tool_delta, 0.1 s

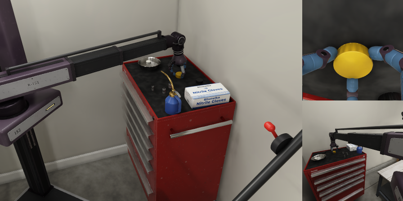R 181 834 1548, 12 99 11, -32 -7 94, 49, tips 0 -32 146, 28 16 146, -28 16 146. Camera 852, 0 56 83, 100 0 0

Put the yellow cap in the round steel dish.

R499501494500500500485t500510497i487493496m513493495
